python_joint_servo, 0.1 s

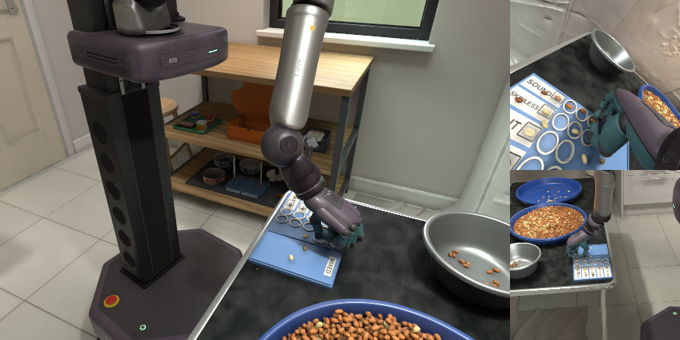R joints -23 82 -32 100 -30 -47 46, 547 -2 10, 3 1 -100, 98 22 3, 1, tips 18 34 106, 19 56 107, 7 44 69, -10 41 61, -21 40 55. Torso joints 747. Base. Camera 713 -513 486, -50 70 -51, 81 59 1
arm.servo_j([-0.395, 1.428, -0.562, 1.749, -0.528, -0.817, 0.810])
arm.gripper.move(0.001)
arm.move_thumb(0.018, 0.034, 0.106)
arm.move_index(0.019, 0.056, 0.107)
arm.move_middle(0.007, 0.044, 0.069)
arm.move_ring(-0.010, 0.041, 0.061)
arm.move_little(-0.021, 0.040, 0.055)
torso.move(0.747)
base.move(0.000, 0.000, 0.000)

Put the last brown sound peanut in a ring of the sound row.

arm.servo_j([-0.393, 1.409, -0.567, 1.766, -0.542, -0.820, 0.812])
arm.gripper.move(0.004)
arm.move_thumb(0.018, 0.033, 0.106)
arm.move_index(0.018, 0.061, 0.107)
arm.move_middle(0.007, 0.044, 0.071)
arm.move_ring(-0.010, 0.041, 0.063)
arm.move_little(-0.021, 0.040, 0.057)
